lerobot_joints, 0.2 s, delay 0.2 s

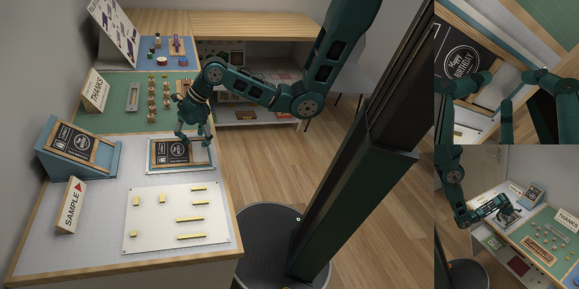R joints -15 -1 111 12 -78 160, 395 98 889, -9 -7 -99, -80 -58 11, 46, tips 0 -31 152, 28 16 152, -27 16 152. Torso joints 778. Base. Camera 152 683 1456, 21 -70 -68, -94 -35 7
{"j1.pos": -14.7, "j2.pos": -0.9, "j3.pos": 110.8, "j4.pos": 11.5, "j5.pos": -78.3, "j6.pos": 159.5, "grip.pos": 31, "thumb_x.pos": 0.0, "thumb_y.pos": -31.4, "thumb_z.pos": 152.2, "index_x.pos": 27.6, "index_y.pos": 16.0, "index_z.pos": 152.2, "middle_x.pos": -27.1, "middle_y.pos": 15.7, "middle_z.pos": 152.2, "t1.pos": 777.5, "forward.pos": 0.0, "left.pos": 0.0, "turn_left.pos": 0.0}

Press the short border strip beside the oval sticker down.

{"j1.pos": -16.0, "j2.pos": -1.7, "j3.pos": 111.0, "j4.pos": 15.0, "j5.pos": -78.9, "j6.pos": 153.9, "grip.pos": 32, "thumb_x.pos": 0.0, "thumb_y.pos": -31.2, "thumb_z.pos": 151.9, "index_x.pos": 27.7, "index_y.pos": 16.3, "index_z.pos": 152.2, "middle_x.pos": -27.2, "middle_y.pos": 15.3, "middle_z.pos": 152.1, "t1.pos": 777.5, "forward.pos": 0.1, "left.pos": 0.0, "turn_left.pos": 0.0}
